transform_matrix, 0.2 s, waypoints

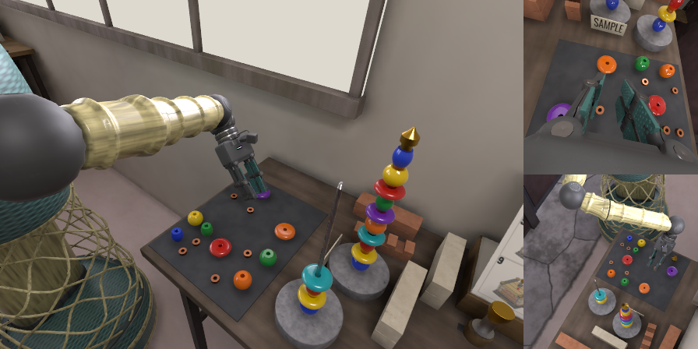R 698 218 99, 59 -30 -75, -45 -90 1, 30. Camera 895 -329 605, -24 75 -61, 94 33 3
matrix: 0.673 -0.446 0.590 0.698 -0.329 -0.895 -0.301 0.218 0.663 0.008 -0.749 0.099; gripper: 0.030

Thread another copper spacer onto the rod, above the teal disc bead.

matrix: 0.674 -0.445 0.590 0.681 -0.330 -0.895 -0.299 0.231 0.661 0.006 -0.750 0.079
